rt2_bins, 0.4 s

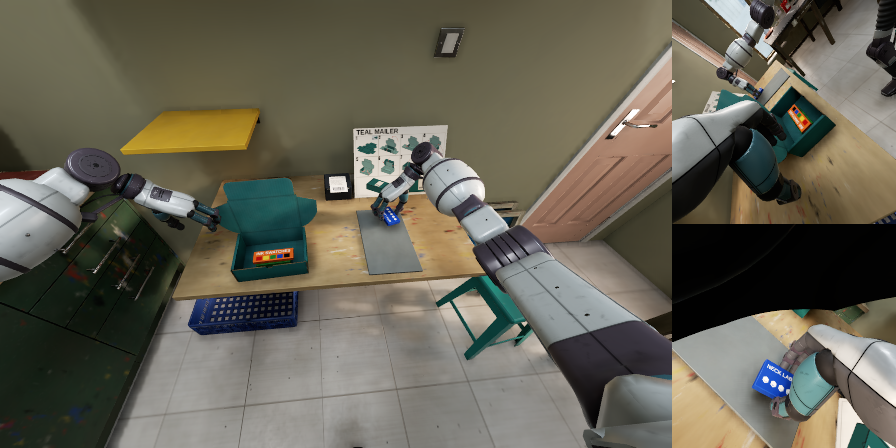R 805 -268 853, 0 2 -100, -25 97 2, 51, tips 22 21 153, 30 92 155, 6 93 154. L 665 387 985, 25 0 -97, 3 100 1, 80, tips 21 -8 153, 30 -108 155, 6 -108 155. Base. Head -4 47. Camera 169 -6 1489, 68 -5 -73, -7 -100 0

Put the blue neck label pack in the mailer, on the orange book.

0 90 178 149 128 128 123 179 128 128 128 128 127 128 128 127 128 128 128 128 128 128 128 84 128 128 128 128 128 128 128 128 128 128 128 128 128 128
